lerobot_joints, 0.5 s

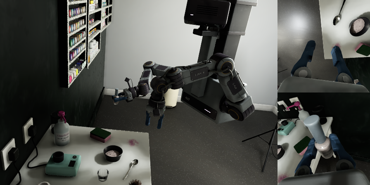R joints 70 82 87 137 -16 61 79, 439 -292 155, 96 -12 -27, -12 -99 0, 23. L joints 149 -9 13 84 -3 -64 -122, 443 106 213, 0 0 -100, 65 -76 0, 36. Torso joints 607. Base. Camera 982 809 718, -49 -78 -39, -86 49 11
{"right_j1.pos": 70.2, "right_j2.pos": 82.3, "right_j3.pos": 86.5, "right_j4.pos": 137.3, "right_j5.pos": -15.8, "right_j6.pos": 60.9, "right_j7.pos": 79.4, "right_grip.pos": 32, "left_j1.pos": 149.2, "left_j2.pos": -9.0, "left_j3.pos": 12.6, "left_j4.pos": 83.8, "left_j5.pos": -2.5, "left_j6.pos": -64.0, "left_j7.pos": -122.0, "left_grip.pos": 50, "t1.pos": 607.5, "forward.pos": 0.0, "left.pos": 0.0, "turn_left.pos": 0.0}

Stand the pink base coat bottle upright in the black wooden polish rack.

{"right_j1.pos": 76.7, "right_j2.pos": 100.5, "right_j3.pos": 97.9, "right_j4.pos": 133.6, "right_j5.pos": 17.7, "right_j6.pos": 52.5, "right_j7.pos": 107.9, "right_grip.pos": 0, "left_j1.pos": 149.0, "left_j2.pos": -9.2, "left_j3.pos": 12.6, "left_j4.pos": 83.8, "left_j5.pos": -2.5, "left_j6.pos": -64.0, "left_j7.pos": -122.0, "left_grip.pos": 50, "t1.pos": 608.2, "forward.pos": 0.1, "left.pos": 0.0, "turn_left.pos": 0.0}
